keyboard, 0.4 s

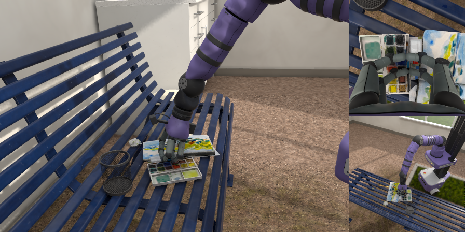R -46 490 811, -33 94 -7, -21 0 98, 0, tips 18 -9 130, 18 6 130, -18 11 130, -18 -6 130. Camera 510, -2 39 92, 100 5 0

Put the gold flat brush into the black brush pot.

> z13 thumb 0 -3 1 index 0 5 1 middle 0 3 1 ring 0 -6 1
